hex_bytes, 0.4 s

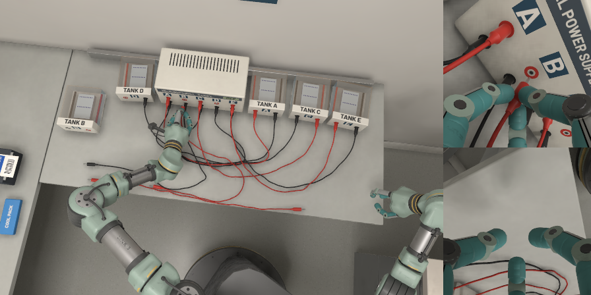R 530 1156 118, -29 94 18, -86 -17 -47, 26, tips 0 -20 147, 18 11 147, -18 10 147. L -147 1171 430, 11 41 91, 5 -91 40, 8, tips 0 10 146, 11 -6 147, -11 -6 147. Base. Camera 1242, 0 97 25, 100 0 0

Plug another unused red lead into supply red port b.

800800800800800800D0E8008008008008008008008008007F382F83889B8307D9FFF800800800800800800800800800800800800
